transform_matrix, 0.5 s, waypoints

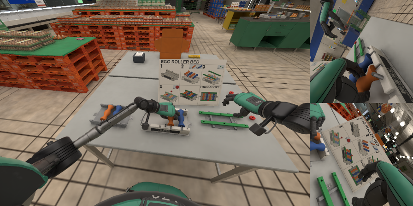R 473 -297 170, 41 -8 -91, 80 52 31, 46, tips 15 16 125, 23 77 125, 6 77 125, -10 40 66, -21 39 60. L 477 -29 50, 34 -24 -91, 0 97 -25, 31, tips 16 -24 124, 24 -70 125, 6 -69 125, -10 -43 56, -22 -42 51. Base. Camera 112 11 541, 69 10 -72, 13 -99 -1
right matrix: -0.446 0.798 0.406 0.473 0.853 0.517 -0.078 -0.297 -0.272 0.311 -0.911 0.170; gripper: 0.046; thumb: 0.015 0.016 0.125; index: 0.023 0.077 0.125; middle: 0.006 0.077 0.125; ring: -0.010 0.040 0.066; little: -0.021 0.039 0.060
left matrix: -0.940 0.002 0.342 0.477 -0.083 0.968 -0.236 -0.029 -0.332 -0.250 -0.910 0.050; gripper: 0.031; thumb: 0.016 -0.024 0.124; index: 0.024 -0.070 0.125; middle: 0.006 -0.069 0.125; ring: -0.010 -0.043 0.056; little: -0.022 -0.042 0.051
base: 0.000 0.000 0.000

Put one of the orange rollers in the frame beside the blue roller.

right matrix: -0.446 0.797 0.406 0.473 0.853 0.517 -0.078 -0.298 -0.272 0.311 -0.910 0.170; ring: -0.010 0.040 0.065; little: -0.021 0.039 0.059
left matrix: -0.941 -0.006 0.337 0.476 -0.091 0.967 -0.236 -0.029 -0.325 -0.253 -0.911 0.049; gripper: 0.033; thumb: 0.016 -0.022 0.124; index: 0.024 -0.071 0.125; middle: 0.006 -0.070 0.125; ring: -0.010 -0.044 0.055
